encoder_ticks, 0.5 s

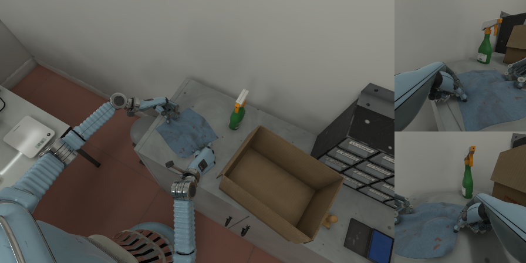R joints 14 12 -22 109 -9 -58 74, 564 -48 13, 26 58 -77, 92 -38 2, 1, tips 18 70 126, 17 104 126, 7 69 78, -9 62 66, -21 61 57. L joints 39 35 -21 60 94 -51 -17, 633 130 13, -24 -59 -77, -91 40 -2, 4, tips 18 -68 126, 17 -106 126, 7 -69 78, -9 -62 65, -21 -61 57. Torso joints 452. Camera 251 -236 927, 37 23 -90, 49 -87 -2
2202,2182,1793,3284,1949,1392,2890,1,18,70,126,17,104,126,7,69,78,-9,62,66,-21,61,57,2496,2449,1815,2733,3119,1464,1858,4,18,-68,126,17,-106,126,7,-69,78,-9,-62,65,-21,-61,57,452

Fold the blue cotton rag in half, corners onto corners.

2204,2182,1793,3276,1948,1393,2889,8,15,67,126,16,113,128,7,69,82,-9,62,70,-20,60,62,2496,2446,1813,2725,3117,1464,1853,9,16,-66,126,16,-113,128,7,-69,81,-9,-63,71,-20,-60,62,452
